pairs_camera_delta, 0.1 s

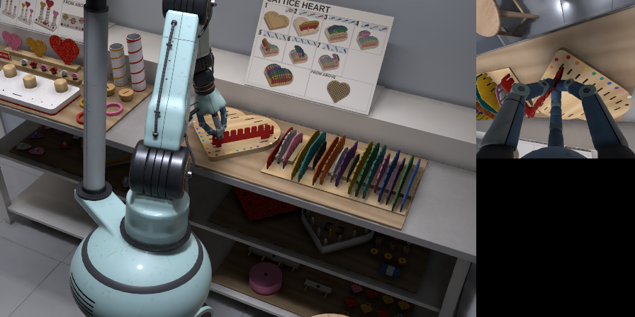R -58 -75 1786, 23 79 57, -31 -50 81, 1, tips 0 -11 146, 6 5 145, -6 5 145. Base. Camera 1906, 0 -79 -61

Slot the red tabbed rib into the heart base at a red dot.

position x=-1 y=+1 z=+1 grip=-1 thumb thumb_x=+0 thumb_y=+10 thumb_z=-5 index index_x=-10 index_y=-8 index_z=-7 middle middle_x=+11 middle_y=-8 middle_z=-7 | base forward=+0 left=+0 turn_left=+0.0
